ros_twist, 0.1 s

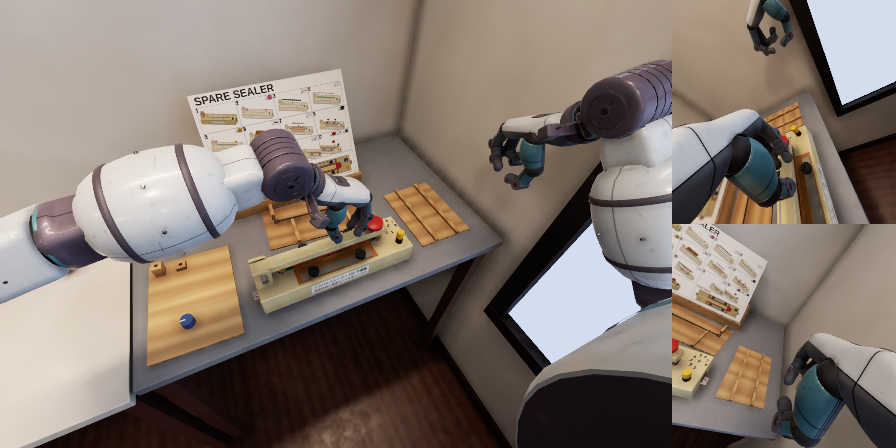R 471 -558 1079, 1 -1 -100, 97 -25 1, 10, tips 24 37 133, 26 80 136, 9 55 92. L 538 -228 988, 2 -1 -100, -22 97 -2, 24, tips 21 -36 153, 34 -80 155, 9 -80 155. Base. Head -24 48. Camera 152 -32 1498, 61 -27 -75, -41 -91 0

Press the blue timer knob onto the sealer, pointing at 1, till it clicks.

right_twist: {linear: {x: 0.000, y: 0.000, z: 0.000}, angular: {x: 0.00, y: 0.00, z: 0.00}}
right_gripper: {position: 0.010}
right_thumb: {thumb_x: 0.000, thumb_y: 0.000, thumb_z: 0.000}
right_index: {index_x: 0.000, index_y: 0.000, index_z: 0.000}
right_middle: {middle_x: 0.000, middle_y: 0.000, middle_z: 0.000}
left_twist: {linear: {x: -0.003, y: 0.105, z: -0.010}, angular: {x: 0.05, y: -0.03, z: -0.60}}
left_gripper: {position: 0.024}
left_thumb: {thumb_x: 0.000, thumb_y: 0.000, thumb_z: 0.000}
left_index: {index_x: 0.000, index_y: 0.000, index_z: 0.000}
left_middle: {middle_x: 0.000, middle_y: 0.000, middle_z: 0.000}
cmd_vel: {linear: {x: 0.000, y: 0.000}, angular: {z: 0.00}}
head: {pan: 0.00, tilt: 0.00}
